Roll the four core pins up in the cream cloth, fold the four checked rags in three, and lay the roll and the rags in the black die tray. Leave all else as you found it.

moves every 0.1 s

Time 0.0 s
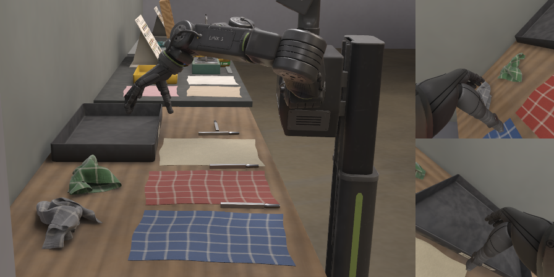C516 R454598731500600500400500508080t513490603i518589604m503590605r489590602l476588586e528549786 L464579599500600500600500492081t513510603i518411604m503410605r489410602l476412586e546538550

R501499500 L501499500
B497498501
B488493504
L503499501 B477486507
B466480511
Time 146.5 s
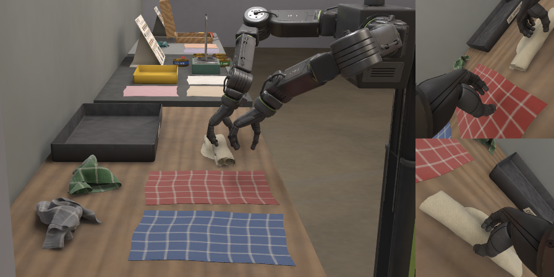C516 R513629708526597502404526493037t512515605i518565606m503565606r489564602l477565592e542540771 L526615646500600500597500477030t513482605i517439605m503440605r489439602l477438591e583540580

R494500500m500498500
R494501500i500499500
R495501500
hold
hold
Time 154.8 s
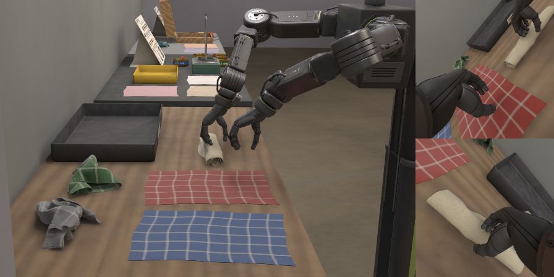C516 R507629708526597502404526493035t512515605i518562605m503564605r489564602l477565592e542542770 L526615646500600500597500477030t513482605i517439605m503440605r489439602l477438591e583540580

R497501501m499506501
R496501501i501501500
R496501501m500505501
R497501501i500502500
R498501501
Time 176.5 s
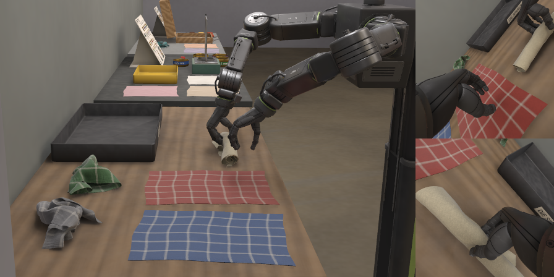C516 R513631710540592501409539485024t516507605i519545606m503543608r489542601l477540592e544545775 L526615646500600500597500477030t513482605i517439605m503440605r489439602l477438591e583540580

R497499500501500487500
R495499500501500482500
R495500500501500480500
R495500500500500479500
R495500500500500479500
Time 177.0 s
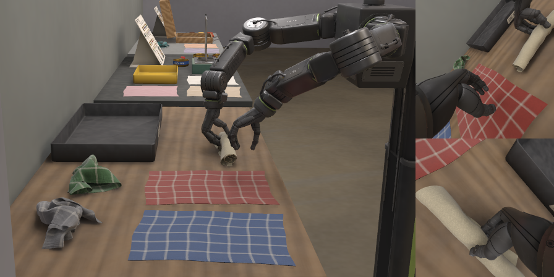C516 R511631710562578502423562486024t516507605i519545606m503544608r489542601l477540592e543549770 L526615646500600500597500477030t513482605i517439605m503440605r489439602l477438591e583540580

R496500500500500479500
R496501500501500479500
R496501500501500479500
R496501500501500480500t500525493e502517450
R498499500500500486500e502511460
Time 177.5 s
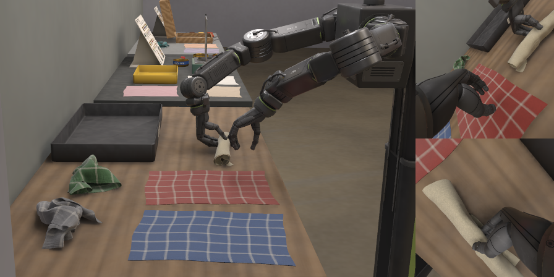C516 R510632710583556503445582486012t515517604i518543606m503541607r489541601l477540592e542557755 L526615646500600500597500477030t513482605i517439605m503440605r489439602l477438591e583540580

hold
Rt500525493
hold
hold
hold
hold
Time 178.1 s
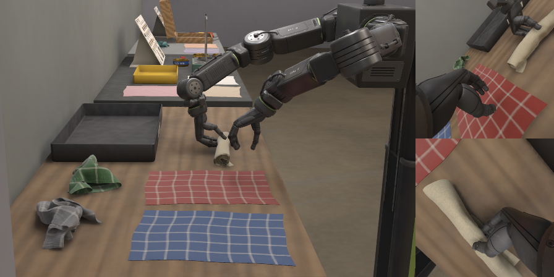C516 R509632710585553503448584486012t515517604i518543606m503541607r489541601l477540592e543558750 L526615646500600500597500477030t513482605i517439605m503440605r489439602l477438591e583540580

R502498501
R502499501
R502500502
R502501502
hold
R502500501
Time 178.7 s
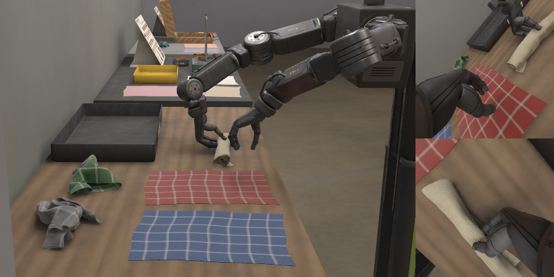C516 R509632710585553503448584486012t516517604i518543606m503541607r489541601l477540592e543559750 L526615646500600500597500477030t513482605i517439605m503440605r489439602l477438591e583540580

R502501501500499500500
hold
R502502501
R501502502t499526492
R501498501
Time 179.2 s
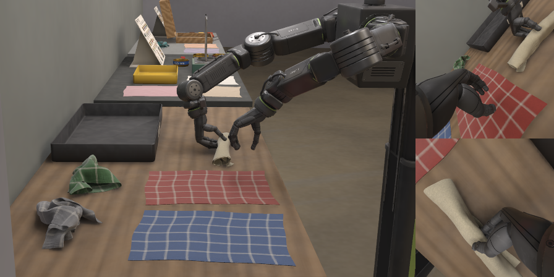C516 R509633710585553503448584486012t516516604i518542606m503540606r489541601l477540592e543560749 L526615646500600500597500477030t513482605i517439605m503440605r489439602l477438591e583540580

R502498501
hold
hold
hold
hold
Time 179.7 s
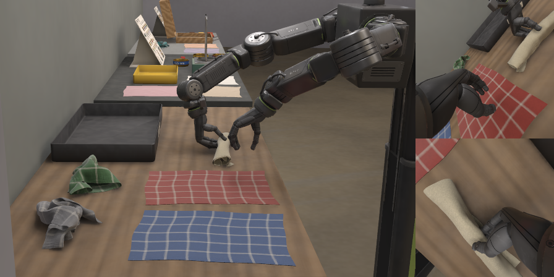C516 R509633710585553503448584486012t516517604i518542606m503540606r489541601l477540592e543559749 L526615646500600500597500477030t513482605i517439605m503440605r489439602l477438591e583540580

R501499502500500503500
R501500502500501506500t499524494i498487494m500494496r500501501l499502500
R501499502499501509500t498515498i499500499m500505499r500508501l497509501
R501499502499501510500t497514500i500508501m500509500r500508501l500510500
R500499502500501511500t497508500i500512500m501515500r500513501l500514500
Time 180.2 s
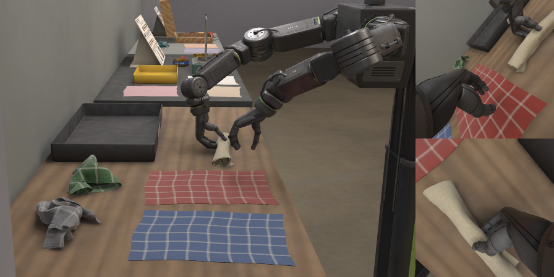C516 R509632710579561502440579486018t515517606i518548606m503547606r489548602l476548592e542556755 L526615646500600500597500477030t513482605i517439605m503440605r489439602l477438591e583540580

R499499502501501512500t497513499i500506499m501508499r500505501l501505499e498486516
R498499501501501512500t497509498i499509497m501511498r500507500l500506500
R497499501500500513500t497514497i500503498m500501499r500501500l501502500
R497500501500501513500t498509497i500508498m500505500r500506500l500508500
R496500501500501513500t498510497i500505499m500502501
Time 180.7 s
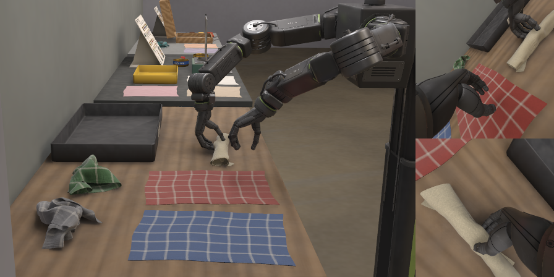C516 R507632710567574502427567488030t512517605i518561604m504558605r489557602l477558592e542551761 L526615646500600500597500477030t513482605i517439605m503440605r489439602l477438591e583540580

R495500501500501512500t499505497i500508499m500507500r500508500l500509500
R494498501500501512500t499506498i500502501m500504500r500505500l500505500e499487505
R493495501500501513500t500505499i500500502m500504500r500504500l500504500
R494490501500502515500m500501500
R495482501501502518500t500503500
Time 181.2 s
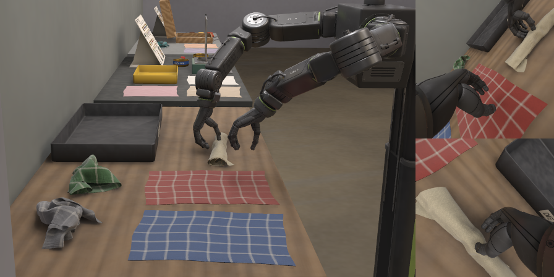C516 R503630710552585502415552490031t512520603i518564605m504563605r489563602l477565592e541544764 L526615646500600500597500477030t513482605i517439605m503440605r489439602l477438591e583540580

R496474501501503520500t501501500i500499500
R498467501500503520500t501496501
R500466501500503519500t501495501
R501475500499502514500
R501486500
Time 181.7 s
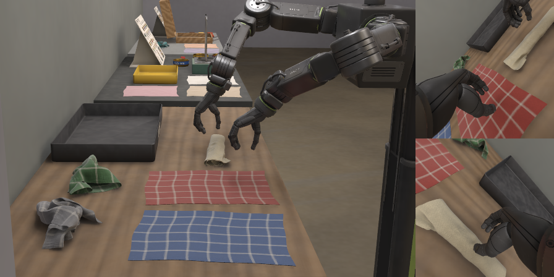C516 R502619710529596501404529493034t512516604i518563605m504563605r489563602l477565592e542532769 L526615646500600500597500477030t513482605i517439605m503440605r489439602l477438591e583540580

hold
hold
hold
hold
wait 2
B503506500
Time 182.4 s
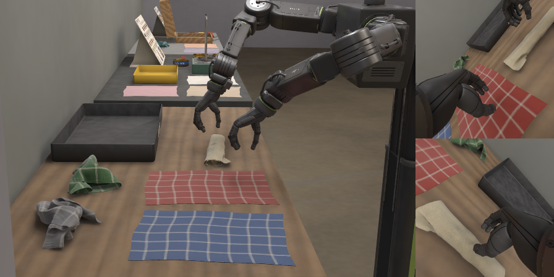C516 R502618710528596500404528493035t512516604i518563605m504563605r489563602l477565592e542531770 L526615646500600500597500477030t513482605i517439605m503440605r489439602l477438591e583540580

B507516500
B512527500
B517537500
B521546499
B524553499
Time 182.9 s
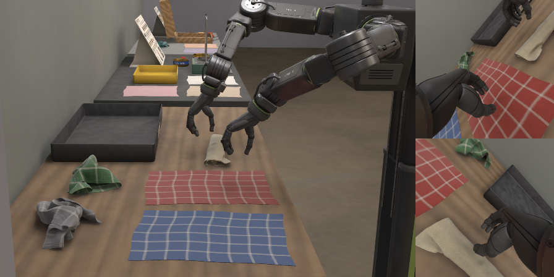C516 R496618697528596500404528493035t512516604i518563605m504563605r489563602l477565592e536531754 L521615634500600500597500477030t513482605i517439605m503440605r489439602l477438591e576540565

B526557499
B527560500
B527560500
B526558500
B524554499
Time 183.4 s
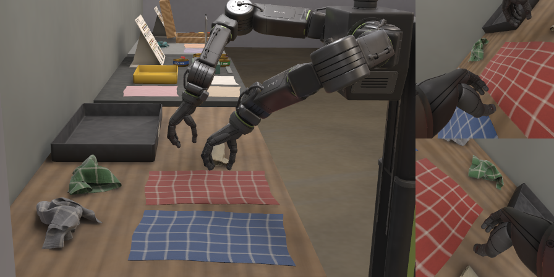C516 R482618662528596500404528494035t512516604i518563605m504563605r489563602l477565592e523531723 L506615599500600500597500477030t513482605i517439605m503440605r489439602l477438591e563540533

B521548499
B518539500
B513529500
B508519500
hold
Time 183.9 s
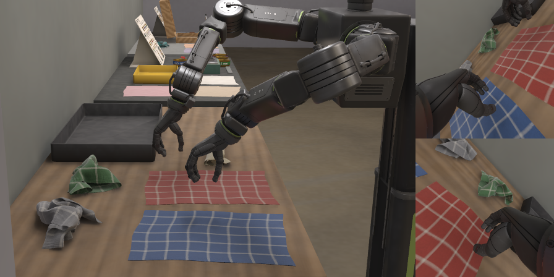C516 R474618643528596500404528494035t512516604i518563605m504563605r489563602l477565592e516531704 L498615579500600500597500477030t513482605i517439605m503440605r489439602l477438591e555540514

hold
hold
hold
hold
hold
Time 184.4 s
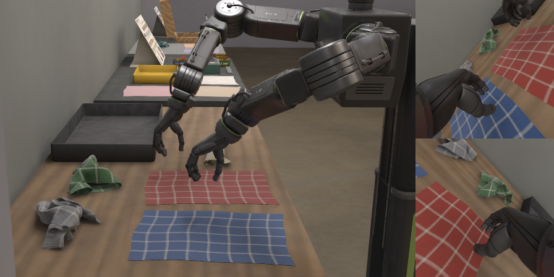C516 R475618644528596500404528494035t512516604i518563605m504563605r489563602l477565592e515531703 L499615580500600500597500477030t513482605i517439605m503440605r489439602l477438591e555540514

hold
hold
hold
R501499503499497501500 L500499503500503500500
R501499503499493502500t500501500l500499500 L498499504500506500500
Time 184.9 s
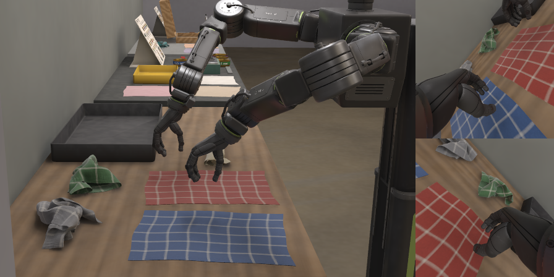C516 R474618643528596500404528493035t512516604i518563605m504563605r489563602l477565592e515531703 L499615580500600500597500476030t513482605i517439605m503440605r489439602l477438591e555540514

R501500504499490502500i500499500m500499500 L496500505500509500500
R501500505498488503500i501500500m499500500r500499500 L495500506500510500500t500499500i500499500r500501500
R501500506498486503500t500505500i500497500m500498500 L494500507500512500500i500501500
R501500506497485504500t500501500i500498500r500498500l500499500 L493500507500513500500m500501500l500501500
R501500506498484504500t500507499i499496500m500498500 L491501508500514501500
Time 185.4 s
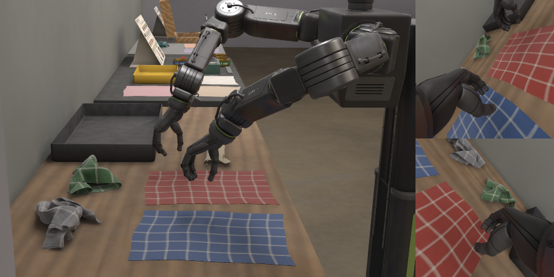C516 R474618645524597502405524478031t513519604i518562605m503562605r489563602l477565592e517531708 L496615582501600500593499464029t513481605i517439605m503440605r489440602l477438591e553538515

R500501507497483504500t500499500i499500500m500499500l500498500 L490501508500514501500t500499500i500501500
R499501507497482504500i500500501 L490502509500515501500e489499507
R499502507497481504500t500498500i501500500m500499500r500499500 L489502509500516500500i500501500m500501500r500501500e489500509
R499502507497480505500t500499500e505511515 L488503510500517500500e486500509
R498502507497480505500i500498499r500498500l500499500e506516517 L487503510500517500500t499499500r500501500l500501500e485499510
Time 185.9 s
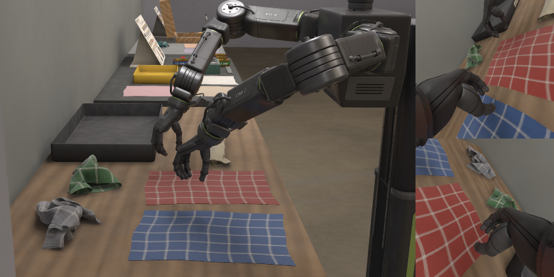C516 R473619647518598504413517453029t513519604i518560606m503561605r489561602l477563592e518533713 L492616585500600500583500444027t513480605i517441605m503441605r489440602l476439591e549537518

R497502507497480505500t500505499i500496499e506516516 L486504510500518500500e483499513
R497503507497479505500t500501500i500499500m500498500l500498500e505511511 L485504510500518500500t500499500i500501500m500501500r500501500e482501513
R497504507497479505500t500504500i500499500 L484505510500518501500t500495499e482505514
R497504507497478505500t501509498i500496499m500497499r500499500l500498500 L483505510500518501500t500499500i500501500r500501500l500501500e483508514
R496504507497479505500t500501500i500499500m500499500 L483505510500518501500t500495499e485514514
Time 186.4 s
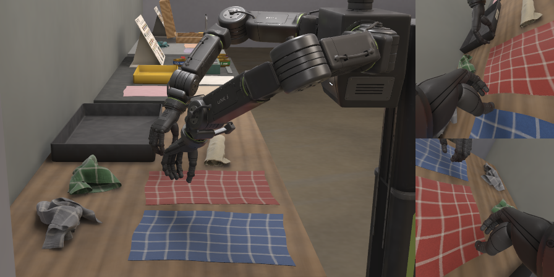C516 R472621650509599504431509429023t513522604i518558605m503559605r489559602l477561592e521538719 L485618589501600500566499425023t513478604i517442605m503442605r489442602l476440591e542538523

R496504507496479505500t501507498i500496499m500497499r500498500l500498500 L483506510500518501500t500501500i500501500m500501500r500501500e486516514
R496504507496479505500t500498501i500502501m500500501 L483506511500518501500t500497499
R496506507497479505500t500506499i500497500m500498500 L484507511500518500500t500502500
R495507506498479504500t499495502i500502501m500500501 L483508511500518500500
R494507505499479503500 L483509510500518500500
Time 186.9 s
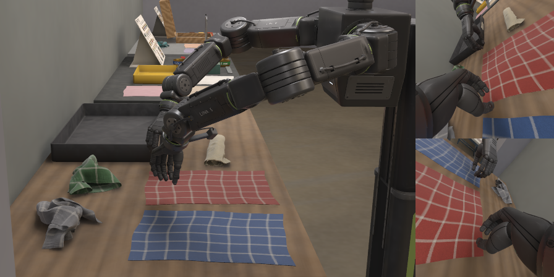C516 R469623653501600501458501409015t513528603i518554605m503556605r489557602l477559592e523546722 L477621594501600499542499409021t513477604i517443605m503443605r489443602l476440591e536546529

R492509504499480502500 L483511509500517501500
R490512504499480501500t500497500 L483513509500516501500
R489514504500482501500 L483515509500515501500
R488515503500483500500 L483517509500514501500
R488514503500484501500 L484517508500513500500
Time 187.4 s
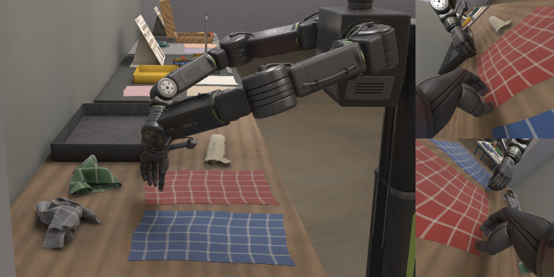C516 R464628655500600500484500401022t512522604i518557605m503557606r489557602l477559592e522557717 L469627597500600499519499402022t513478604i517443605m503443605r489443602l476440591e530555540

R489514502500485500500 L485516507500512500500
R490513502500487501500 L487514506500510500500
R492511502500489501500 L489513506500509501500
R495507501500493501500 L494509504500506501500
R499503501500496500500
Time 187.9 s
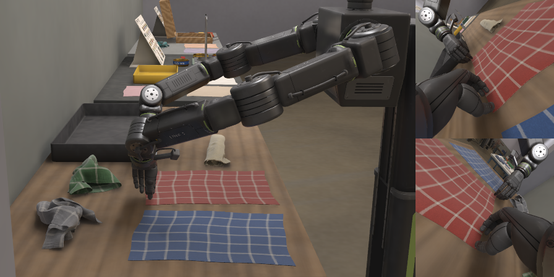C516 R459634655500600499502499400022t512522604i518557605m503557606r489557602l477559592e520563706 L463634600500600500504500400022t513478604i517443605m503443605r489443602l476440591e526562553

R501500500
hold
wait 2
L501499500
hold
hold
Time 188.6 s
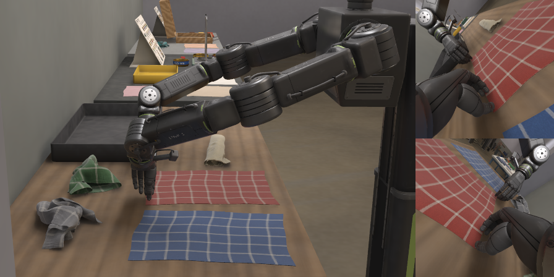C516 R459634655500600500504500400022t512522604i518557605m503557606r489557602l477559592e520564704 L463634600500600500504500400022t513478604i517443605m503443605r489443602l476440591e526562554

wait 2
R502503500 L501503499
R502507501501500501500 L501507499
L502507499
R501503501
hold
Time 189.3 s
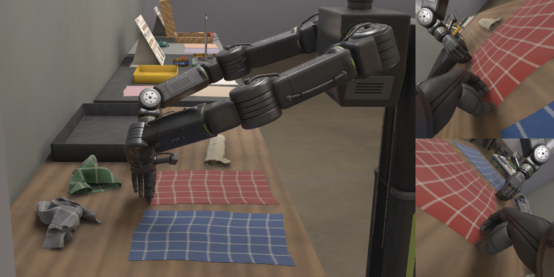C516 R459636656499600500504500400022t512522604i518557605m503557606r489557602l477559592e520564704 L463636600500600500504500400022t513478604i517443605m503443605r489443602l476440591e526564555

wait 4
R502499500 L501498500
hold
hold
hold
L502499500
R501501500500500499500 L502501500
R501503500 L502503500
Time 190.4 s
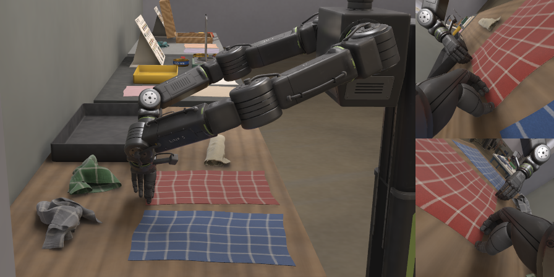C516 R459636656500600500504500400022t512522604i518557605m503557606r489557602l477559592e520565703 L463636600500600500504500400022t513478604i517443605m503443605r489443602l476440591e526564555

R501504500 L502504500
R502504500 L502504500
Rm500501500 L502503500t500496500i500501500m500501500r500505500l501505500
Rt500503500i500498500m500498500r500497500l500497500 Lt501490497i500504499m500502499
R502502499t501505499r500493500l500493500 L501503501500501499500t502483495i500508498m500504499l500505500
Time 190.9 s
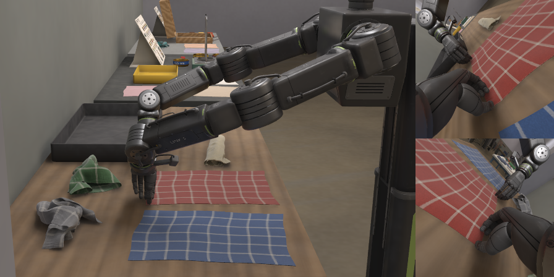C516 R459637655500600500504500400020t513523604i518555605m503555605r489556602l477557592e520565701 L463637600500600500504500400015t513472603i517445604m503445604r489447602l477445592e526565556

R502502498t501512497i500494499m500497499 L501502502t502484495i500509498m500505499r500502500l500503500
R502502498t502518494i499491497m500495498 L501501502
R502502498t501516495i499491497m500495498r500498500l500498500 L502501503i500506499r500502500l500502500
R502502498r500498500 L502502503t500494499i500506499m500503500r500503500l500503500
R502501498i500494498m500497499l500498500 L501502503t500494498
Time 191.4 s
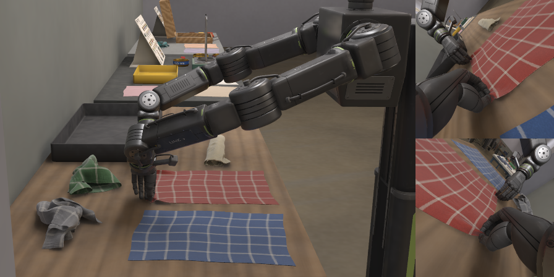C516 R459637654500600500504500400000t514537601i517550604m503551604r489549602l477551592e520566700 L463637601501600500503500400000t514462601i517450604m503450604r489450602l477448592e525565557

R502501498i500493499m500497500r500498500 L501502503t500494498i500506499m500503500r500503500l500503500
R502502497t501506498m500497500l500498500 L501502503t500493497i500507498m500503499r500503500
Ri500493498m500496499r500498500l500498500 Ll500502500
Rt501508497i500493498r500498500l500498500 Lt500492497m500503500r500502500l500502500
Ri500493498m500496499r500498500l500498500 Li499507498
R501502500
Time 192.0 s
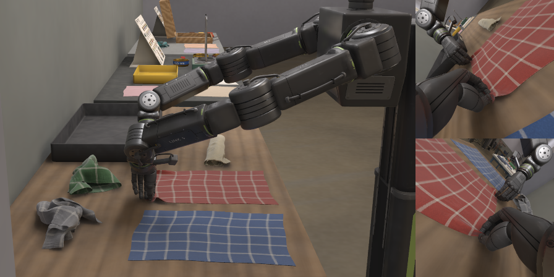C516 R459637653500600500504500400000t514537601i517548604m503548604r489546603l477548592e520566700 L463637602501600500503500400000t515462601i518451604m503453604r489454602l477452592e525565558

Rt501509497r500499500 Lt500491496i499508497m500502499r500501500l500501500
Ri500493497r500499500l500499500 Li500509497m500503499l500501500
Rt500510496i500492497m501497499r500499500 Lr500501500
Rm501496499r500499500l500499500 Ll500501500
Lt500490496r500501500
hold
R503499501t500510496r500499500l500499500 L503499499500500501500
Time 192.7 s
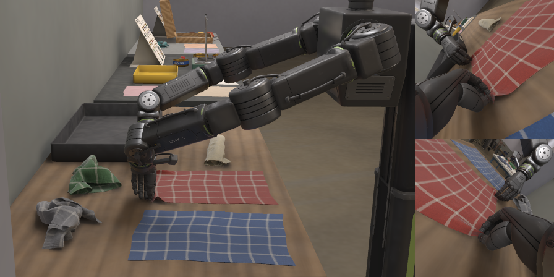C516 R459637653500600500504500400000t515537601i518548604m504548605r489545603l477546592e520566699 L463637602500600500503500400000t515462601i518451605m503454604r489455602l477454592e525565558

R506493501500500501500 L505494499500500502500
R509487502500500502500 L508487499499499503500
R513480503500500503500i499491497 L512480499499499503500t500490496r500501500l500501500
R516476503500500504500 L515476499499499504500i499510497
R519475503499500505500i499490497 L518476499500500505500m500501500
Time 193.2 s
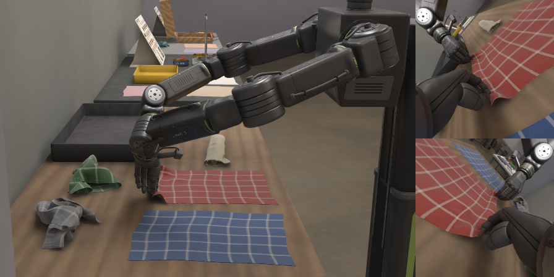C516 R462632654497600500504501400000t515537602i518549605m504548605r489544603l477545592e521562710 L465632602497600499504499400000t513459600i518451605m503455603r489456602l477454592e527561549

R521477503499500505500m500495498 L520477499500500505500i499510497
R523478503499500505500t500511495r500499500l500499500 L523479500500500505500t502493497m501502499r500501500l500501500
R525481503500500505500 L524480500500500505500t500509504i500500501m500499501r500503500l500502500
R519486502i499490496 L519487500t500506504i500503500m500502501r500502500l500503500
Li500504500r500501500l500501500
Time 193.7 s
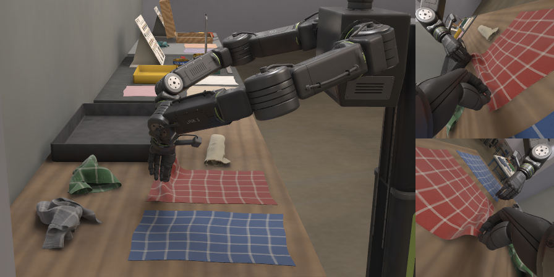C516 R470624655489599500503501400000t515537602i518548605m503547605r489543603l477545592e525556724 L473624601489599499504499400000t513463603i518453606m503455604r489458602l476456592e532555537

R505497500 Lt500500502i500505500m500503501
Lt501494498i499505499m500501500
Lt502486494i499509496m500503498
Lt502483493i499511496m501505498
Lt502489496i499508497m501503499
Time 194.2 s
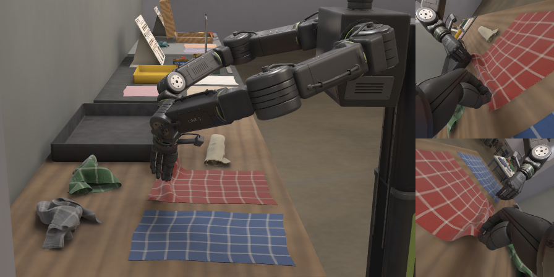C516 R471623655490599500504500400000t514537602i518548605m503547605r489543602l477545592e526556724 L474623601489599499504500400000t512461603i518456606m503458605r489458602l476457592e533554536

L498501502500500499500t502493498i499506498m500502500r500499500l500499500
L493503505500500498500t501498499i499504498m500501499
L487507508500500496500t501507500i501492501m500494500r500493500l500494500
L484510510501500495500t501508500i501491501r500494500l500495500
L483513510501500494500i501493501r500495500l500495500
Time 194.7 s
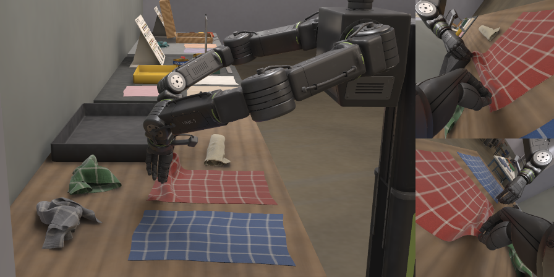C516 R471623655489599500504501400000t514537602i518548605m503547605r489543602l477545592e526556724 L471625603492600499504500400000t512466604i518456606m504455605r489455602l476453592e530557541

L484515510501500494500i501494500r500497500
L486517510500500495500t500504500i500494499m500496500r500496500l500495500
L489518509r500496500l500497500
L492517507t500504500i500494499m500495500r500496500l500495500
L494516505500500500500t500508500i500491499m500492500r500492500l500492500
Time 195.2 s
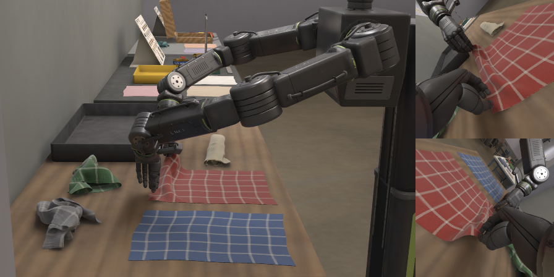C516 R471623655490599500504500400000t514537602i518548605m503547605r489543602l477545592e526556724 L464633607500600500504500400013t512474604i518448606m504448605r489448602l476447592e526563554

L497512503
hold
hold
hold
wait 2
L501500499
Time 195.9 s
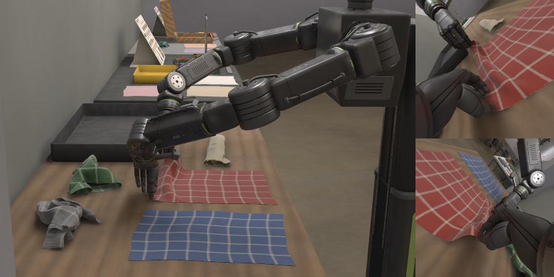C516 R471623655490599500504500400000t514537602i518548605m503547605r489543602l477545592e526556724 L463636608500600500504500400026t512480604i518442605m504441605r489441602l476440592e525565558

L501503499
L501505499
L501505499
L501503500
hold
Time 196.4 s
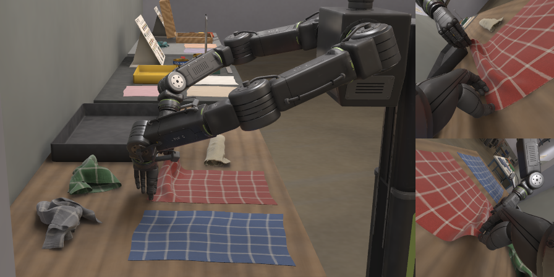C516 R472623655489599500504500400000t514537602i518548605m503547605r489543602l477545592e526556724 L463637608500600500504500400026t512480604i518442605m504441605r489441602l476440592e525566559

Lt500497500i500503500m500503500r500503500l501503500
L501502501t501494499i500502500m500501500r500505500l500505500
L501502502t501486497i499506499m500503499
L501502503t502479494i499510498m500505499r500504500l500503500
L501501503i499509498l500502500
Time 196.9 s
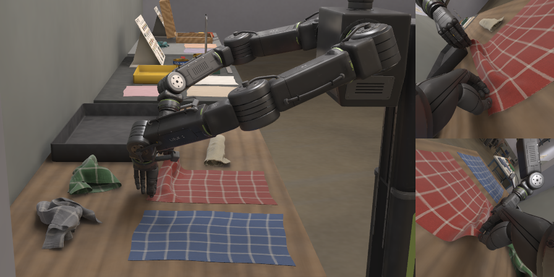C516 R471623655490599500504500400000t514537602i518548605m503547605r489543602l477545592e526556724 L463637609500600500503500400005t514465601i517449604m504446604r489446602l477445592e525566560

L502501503t501489496i500507498m500504499r500503500l500503500
L502500503t501495498i500506498m500504499r500504500l500504500
L502500503t498515506i501494502m500497502r500502500l500502500
L502499499t499510506i500498502m500501502r500506500l500505500
Lt499507505m500501502r500506500l500505500
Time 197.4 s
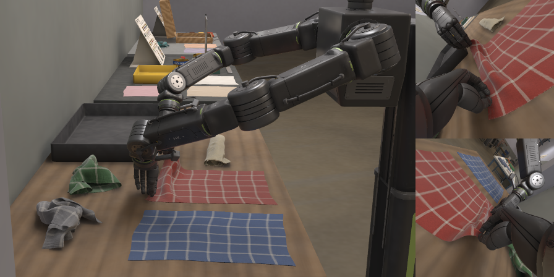C516 R471623655489599500504500400000t514537602i518548605m503547605r489543602l477545592e526556724 L463637610500600500504500400005t513468603i517450604m504449604r489451603l476449592e525566560

Lt500499501i500501501m500503501r500506500l501505500
Lt500498501i500503501m500504501r500506499l501505500
Lt500497500m500505500r500506500l500505500
Li500505500m500505500r500505500l500505500
Lt500495500i500506500m500505500l500505500
